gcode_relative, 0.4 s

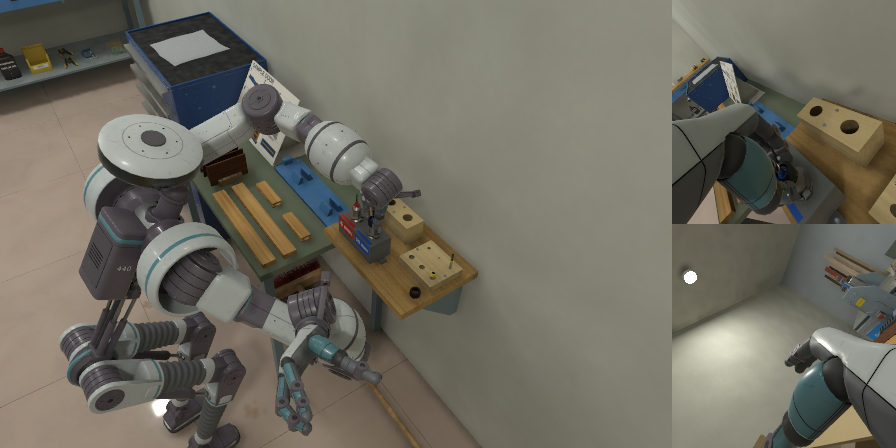R 110 -777 449, 2 -99 16, -97 2 23, 119, tips 21 -14 152, 30 130 154, 6 130 154. L 658 -270 137, -1 0 -100, -45 -90 0, 24, tips 22 -38 152, 33 -82 154, 9 -82 153. Camera -142 -1094 1217, 45 57 -69, 78 -63 -1

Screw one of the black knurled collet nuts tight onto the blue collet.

T1 G91 G1 X0.3 Y0.2 Z0.0
T2 G91 G1 X-0.3 Y0.1 Z0.1 A-0.1 B-0.3 C-47.1 S9.2
T2 M100 (thumb) -0.1 -0.2 -0.2
T2 M100 (index) 0.4 1.3 0.1
T2 M100 (middle) 0.0 0.8 0.1
